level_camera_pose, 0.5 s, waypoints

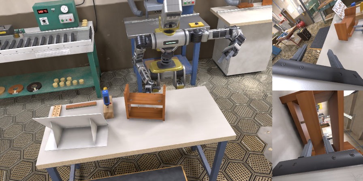R 10 1119 1304, -14 0 -99, 0 -100 0, 35. L 522 778 1272, -66 36 -66, -31 67 67, 70. Base. Camera 1194, -4 62 79, 100 7 0
R502780576486500401500400500035 L631695568434536434469567567070 B500500500

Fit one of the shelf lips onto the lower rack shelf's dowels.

R502780568486500401500400500025
